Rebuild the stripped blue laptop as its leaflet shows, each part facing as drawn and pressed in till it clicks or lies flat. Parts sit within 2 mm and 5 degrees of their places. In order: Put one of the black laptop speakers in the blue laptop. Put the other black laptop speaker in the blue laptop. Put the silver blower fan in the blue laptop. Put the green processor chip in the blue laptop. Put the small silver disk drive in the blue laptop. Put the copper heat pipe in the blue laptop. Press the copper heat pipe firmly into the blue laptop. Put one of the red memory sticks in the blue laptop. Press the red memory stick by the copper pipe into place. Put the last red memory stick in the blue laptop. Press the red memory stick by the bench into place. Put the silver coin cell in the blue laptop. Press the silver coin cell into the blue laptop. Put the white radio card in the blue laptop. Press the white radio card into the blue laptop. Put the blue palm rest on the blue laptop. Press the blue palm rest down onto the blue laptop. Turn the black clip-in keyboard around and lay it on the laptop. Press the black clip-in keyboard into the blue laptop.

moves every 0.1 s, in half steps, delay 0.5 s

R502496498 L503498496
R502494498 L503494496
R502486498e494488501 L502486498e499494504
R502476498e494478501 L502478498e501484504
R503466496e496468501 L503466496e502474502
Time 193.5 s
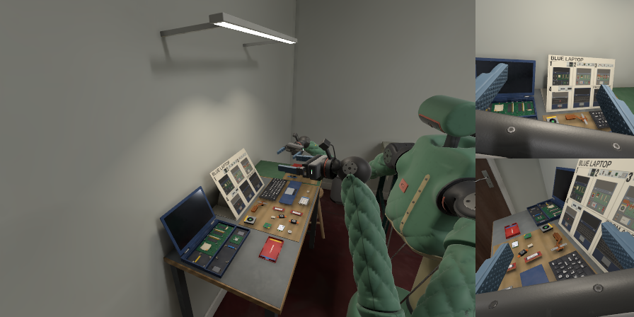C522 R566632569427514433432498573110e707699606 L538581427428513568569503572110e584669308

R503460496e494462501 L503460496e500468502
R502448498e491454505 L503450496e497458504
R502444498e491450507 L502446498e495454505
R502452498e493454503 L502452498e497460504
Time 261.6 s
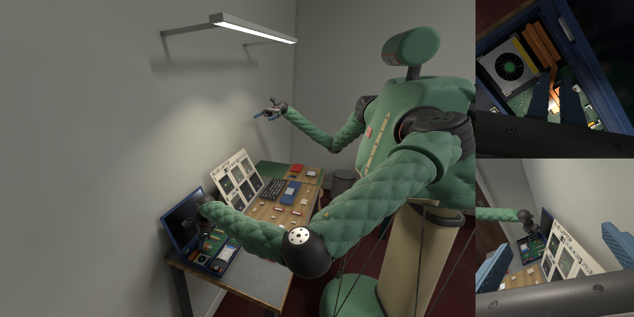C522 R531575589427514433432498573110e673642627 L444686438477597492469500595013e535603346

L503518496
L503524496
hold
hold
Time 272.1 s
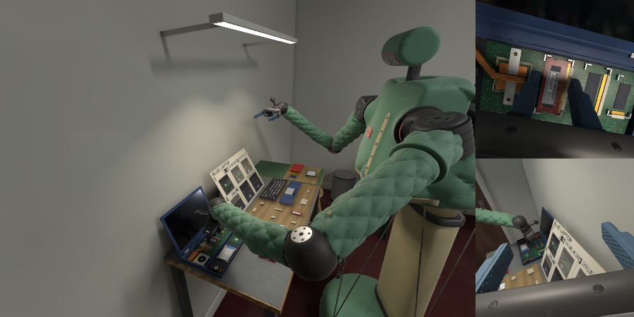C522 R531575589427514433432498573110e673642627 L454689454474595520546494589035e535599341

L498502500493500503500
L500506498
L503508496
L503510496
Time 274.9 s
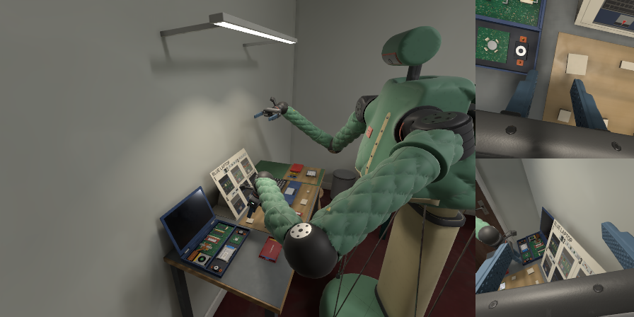C522 R531575589427514433432498573110e673642627 L507671474470594515548501587042e535597341

L604506536498502498500
L606510536499502496500
L602512536e496540564
L598514533500502498500
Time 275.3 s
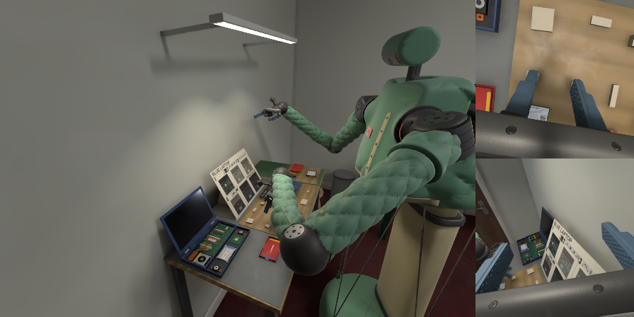C522 R531575589427514433432498573110e673642627 L529672483472595516550500587042e534604348

L587516529500504498500
L556528519
L529536508
L508524499
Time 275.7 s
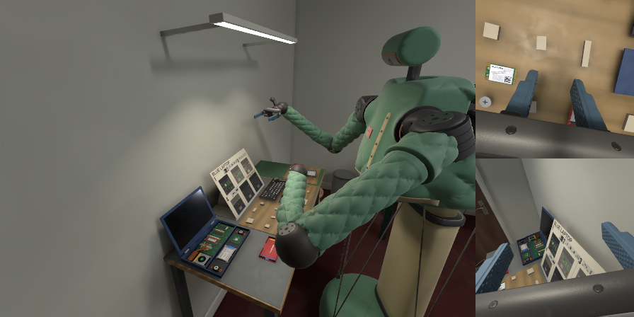C522 R531575589427514433432498573110e673642627 L551674491474595515551500586042e533612360

L505508497
hold
hold
L500506500
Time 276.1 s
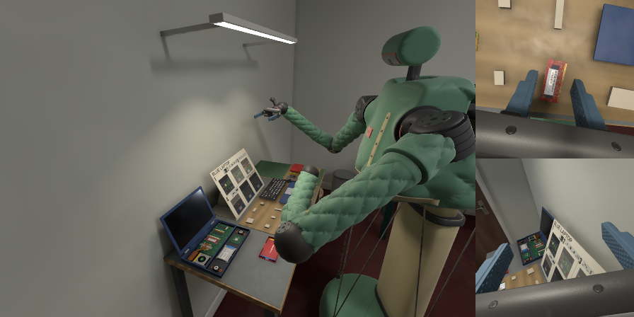C522 R531575589427514433432498573110e673641627 L566679497475595516553500585042e534621371

L500514500500498500500
L502520498e501504506
L502524498
L500522498
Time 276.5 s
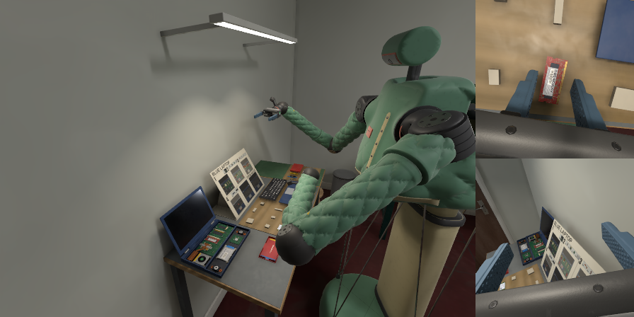C522 R531575589427514433432498573110e673641627 L567682497475595516553500585042e535623372

L500516498
L502508498
L502504498
hold
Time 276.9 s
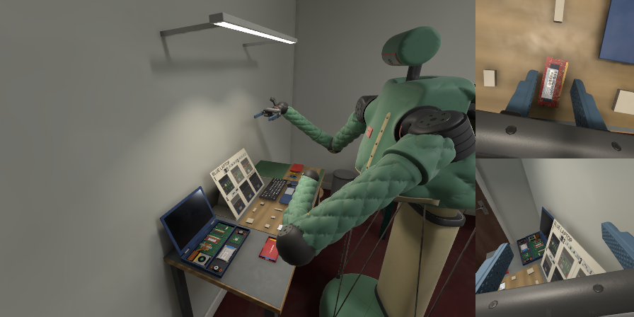C522 R531575589427514433432498573110e673641627 L567685497475596515552500585042e535624372

hold
L502498498500500500482
hold
hold
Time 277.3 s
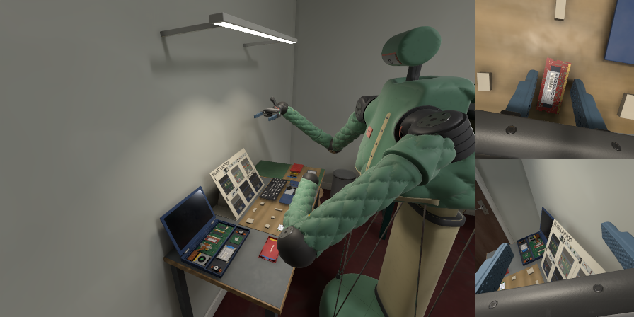C522 R531575589427514433432498573110e673641627 L567689497475596516552500585042e536626372

hold
L502498498500500500491
hold
hold
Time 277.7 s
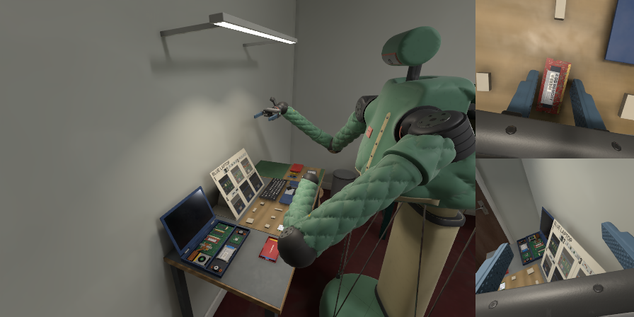C522 R531575589427514433432498573110e673641627 L567689497475596515552500585030e536626372

L500470498
L497444495
L475432490
L448434484502500502500e477446476
L421452474502498502500e482442459
L400472466502498502500e490448446
L392486465502498502500e496456445
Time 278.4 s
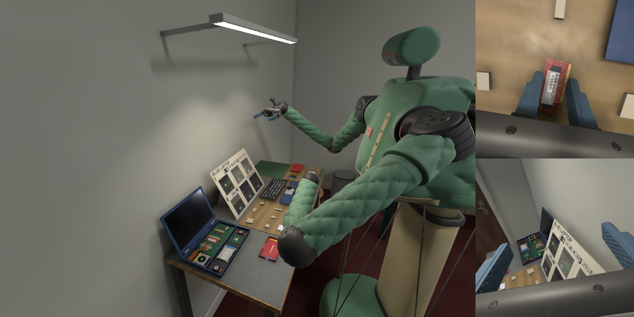C522 R531575589427514433432498573110e673641627 L567687497475596515552500585029e536625372

L394486468501498504500e499462451
L394488468501496504500e500464458
L392490465e502466460
L394492466502498500500e501468464
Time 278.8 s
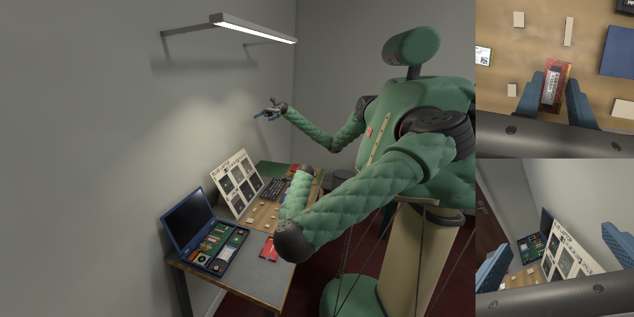C522 R531575589427514433432498573110e673641627 L556674494474595516552500586029e532615366

L394494468502498500500e501470470
L394498466502498500500e502476476
L392498465502498500500e503482482
L394502466502498498500e500484488
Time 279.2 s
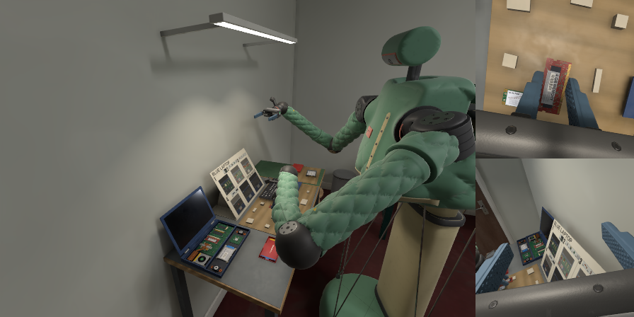C522 R531575589427514433432498573110e673642627 L533672487472595516550500587029e532606354

L394504468503498496500
L394504468503498496500
L394506466503498496500
L394508466503498496500e492494511
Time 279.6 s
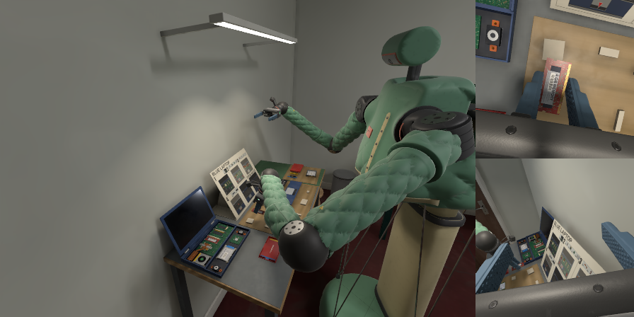C522 R531575589427514433432498573110e673641627 L509671480472595516549499587029e533599347

L398512466503498496500e489496519
L411524472502498498500e490506525
L431540477502498498500
L464548486
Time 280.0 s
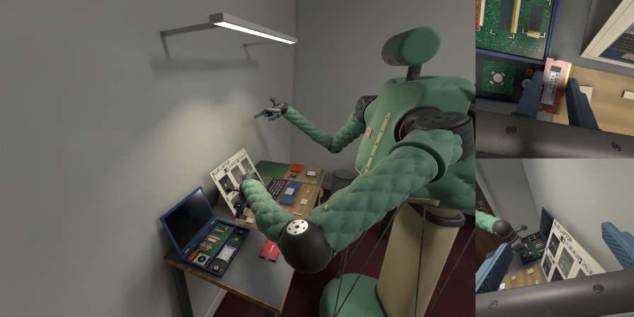C522 R531575589427514433432498573110e673642627 L486673473474595517547497588029e533596344

L489546494
L502528498
hold
hold
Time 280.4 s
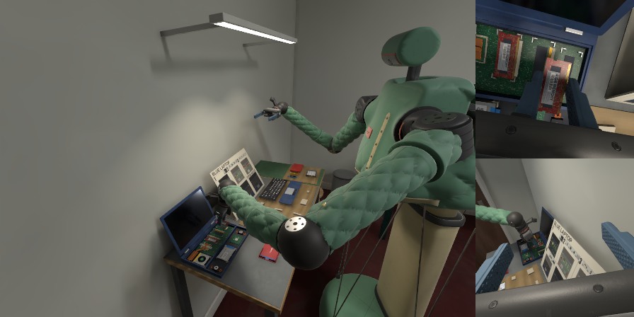C522 R531575589427514433432498573110e673642627 L464677466477596519546494589029e532595345

hold
hold
L502504498498500500500
L503510496
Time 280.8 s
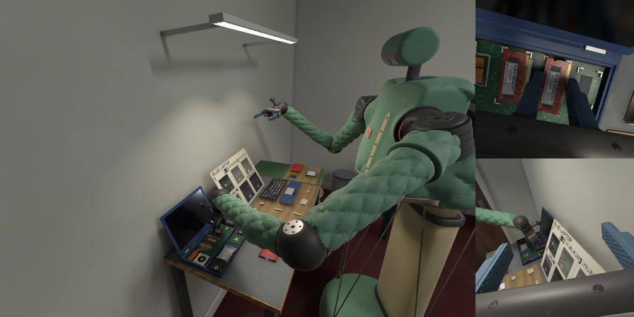C522 R531575589427514433432498573110e673642627 L459686465477596519546493589029e532600348

L502510498
L502506498500500502500
L502506498
L502506498
L502504498
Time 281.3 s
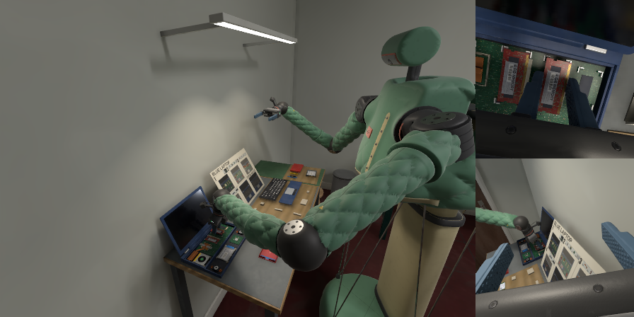C522 R531575589427514433432498573110e673642627 L459686465477596519546494589029e532600348

hold
hold
L502500498500500500510
L502498498500500500506
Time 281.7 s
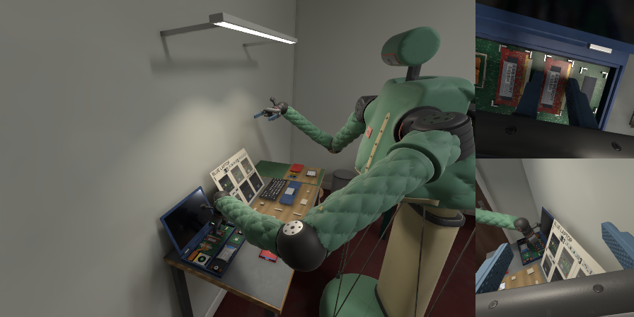C522 R531575589427514433432498573110e673642627 L459689465477596518545494589029e532601349

hold
hold
hold
hold
